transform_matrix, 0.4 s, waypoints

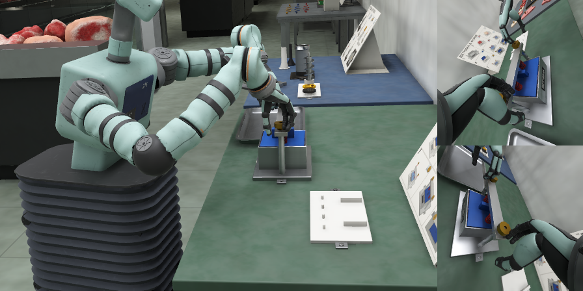R 584 -142 146, 0 1 -100, 58 82 1, 41, tips 13 13 105, 19 67 106, 5 66 106. L 504 92 145, 1 0 -100, -82 58 -1, 41, tips 13 -13 105, 20 -66 106, 6 -66 105. Base. Camera 890 -1468 558, -31 90 -31, 95 31 -6
right matrix: -0.816 0.579 0.003 0.584 0.579 0.816 0.005 -0.142 0.001 0.006 -1.000 0.146; gripper: 0.041; thumb: 0.013 0.013 0.105; index: 0.019 0.067 0.106; middle: 0.005 0.066 0.106
left matrix: -0.579 -0.816 0.006 0.504 -0.816 0.579 -0.001 0.092 -0.003 -0.005 -1.000 0.145; gripper: 0.041; thumb: 0.013 -0.013 0.105; index: 0.020 -0.066 0.106; middle: 0.006 -0.066 0.105
base: 0.000 0.000 0.000

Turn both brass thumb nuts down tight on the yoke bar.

right matrix: -0.816 0.578 0.002 0.541 0.578 0.816 0.004 -0.117 0.000 0.004 -1.000 0.146; gripper: 0.040; index: 0.020 0.065 0.106
left matrix: -0.578 -0.816 0.002 0.534 -0.816 0.578 0.000 0.144 -0.001 -0.002 -1.000 0.145; gripper: 0.040; middle: 0.006 -0.065 0.105
